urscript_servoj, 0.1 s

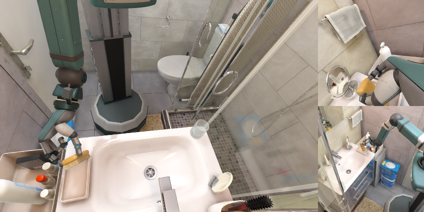R joints 31 66 94 -37 85, 659 -320 999, 85 19 -49, 6 -96 -27, 23, tips 14 19 124, 18 69 126, 6 45 64. Torso joints 858. Camera 854 -205 1459, -46 37 -81, 45 88 15
servoj([0.5422, 1.1594, 1.6474, -0.6492, 1.4750])
rq_move(193)
set_thumb([0.014, 0.019, 0.124])
set_index([0.018, 0.069, 0.126])
set_middle([0.006, 0.045, 0.064])
set_torso([0.858])

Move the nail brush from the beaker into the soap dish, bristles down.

servoj([0.5621, 1.1401, 1.5689, -0.4033, 1.4535])
rq_move(234)
set_thumb([0.019, 0.047, 0.117])
set_index([0.019, 0.042, 0.116])
